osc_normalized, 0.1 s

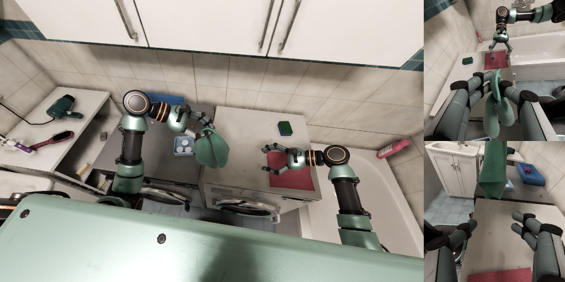R 445 -177 1042, 10 84 -53, 98 0 20, 60, tips 0 -39 145, 12 38 146, -12 38 147. L 444 67 1204, 11 -84 -54, -98 0 -20, 0, tips 0 6 146, 12 -8 148, -12 -8 147. Base. Head 9 57. Camera 126 5 1640, 53 8 -84, 15 -99 0

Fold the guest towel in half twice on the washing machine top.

[0.000, 0.000, 0.000, 0.000, 0.000, 0.000, 0.04, 0.000, 0.000, 0.000, 0.000, 0.000, 0.000, 0.000, 0.000, 0.000, 0.000, 0.000, 0.000, 0.000, 0.000, 0.000, 1.00, 0.000, 0.000, 0.000, 0.000, 0.000, 0.000, 0.000, 0.000, 0.000, 0.065, -0.111, 0.002, 0.000, 0.000]
